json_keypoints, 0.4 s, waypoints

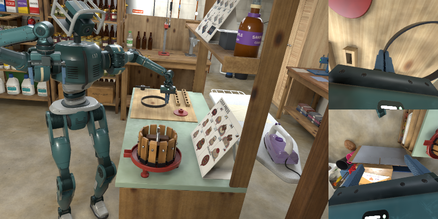R 372 -238 409, 0 0 -100, 26 97 0, 110. L 45 646 44, 1 0 -100, -53 -85 -1, 2. Base. Camera 1501 -473 798, -73 55 -41, 57 82 9
{"right": {"points": [372.6, -237.8, 528.8, 355.6, -301.0, 409.0, 389.1, -175.4, 408.5]}, "left": {"points": [43.7, 645.3, 164.2, 39.1, 636.2, 44.1, 50.9, 655.0, 44.3]}, "base": [0.0, 0.0, 0.000]}

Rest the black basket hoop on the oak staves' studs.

{"right": {"points": [372.6, -238.5, 528.6, 355.5, -301.6, 408.8, 389.1, -176.0, 408.4]}, "left": {"points": [61.1, 633.5, 274.5, 56.9, 624.8, 154.5, 67.6, 641.8, 154.6]}, "base": [-0.3, 0.2, 0.000]}
